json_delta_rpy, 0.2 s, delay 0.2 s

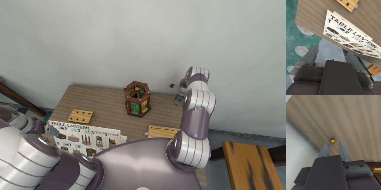R 469 -406 58, 1 -1 -100, -74 68 -1, 36. L 280 419 311, -1 -1 -100, 0 -100 1, 94. Base. Camera 13 -15 920, 55 -12 -83, -21 -98 0

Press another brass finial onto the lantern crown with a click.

{"right": {"position": {"x": 0.5, "y": -0.9, "z": -13.9}, "rotation": {"roll": 0.0, "pitch": 0.1, "yaw": 5.1}}}
